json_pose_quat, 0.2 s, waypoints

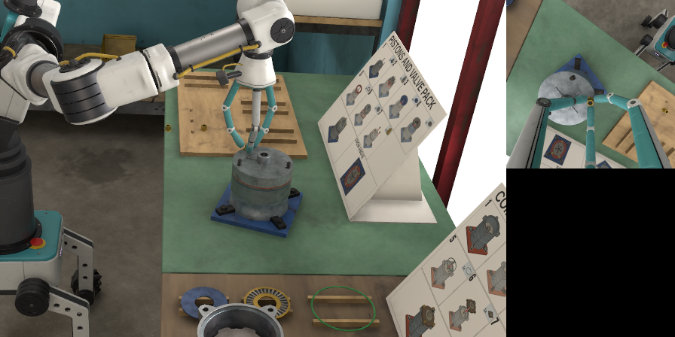R 586 -428 130, 0 0 -100, -2 100 0, 15, tips 0 -14 199, 12 7 199, -12 7 199. Base. Camera 352 -1747 908, 16 83 -53, 99 -13 9
{"arm": {"position": [0.586, -0.428, 0.130], "rotation": [0.001, -0.009, 1.000, 0.001], "gripper": 0.015, "thumb": [0.000, -0.014, 0.199], "index": [0.012, 0.007, 0.199], "middle": [-0.012, 0.007, 0.199]}, "base": [0.000, 0.000, 0.000]}

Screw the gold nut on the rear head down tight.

{"arm": {"position": [0.587, -0.428, 0.130], "rotation": [0.001, -0.362, 0.932, 0.002], "gripper": 0.017, "thumb": [0.000, -0.015, 0.199], "index": [0.013, 0.008, 0.199], "middle": [-0.013, 0.008, 0.199]}}
